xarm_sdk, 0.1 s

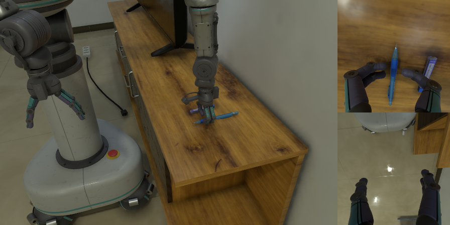R 324 29 184, 0 0 -100, 0 100 0, 83, tips 0 -50 96, 8 49 97, -8 49 97. L 210 389 10, 0 0 -100, -100 -4 0, 22, tips 0 17 84, 8 -16 84, -8 -16 84. Camera 809 145 493, -80 18 -58, 26 96 -6
right.set_servo_cartesian([324.2, 28.6, 183.8, -180.0, 0.0, 180.0])
right.set_gripper_position(850)
right.move_thumb(0.0, -49.8, 96.1)
right.move_index(7.6, 49.0, 96.9)
right.move_middle(-7.6, 49.0, 96.9)
left.set_servo_cartesian([210.5, 388.7, 10.4, 180.0, 0.1, -87.5])
left.set_gripper_position(225)
left.move_thumb(0.0, 17.2, 83.9)
left.move_index(7.6, -16.1, 84.4)
left.move_middle(-7.6, -16.1, 84.4)

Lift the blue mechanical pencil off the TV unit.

left.set_servo_cartesian([210.7, 388.8, 0.4, 180.0, 0.1, -87.4])
left.set_gripper_position(227)
left.move_thumb(0.0, 17.4, 84.0)
left.move_index(7.6, -15.6, 84.7)
left.move_middle(-7.6, -15.6, 84.7)
